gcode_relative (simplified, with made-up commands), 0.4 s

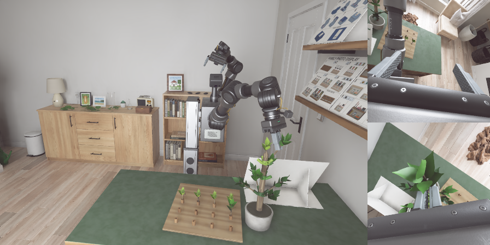R 301 -842 1253, 24 -25 -94, -71 -70 0, 5. L 29 -176 1532, -32 -74 -59, -93 13 35, 110. Base. Camera -5 -1763 1627, -10 95 -29, 99 10 1

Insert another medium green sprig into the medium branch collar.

T1 G91 G1 X34.2 Y15.7 Z-63.9 A-5.9 B17.9 C-14.6 S0.0
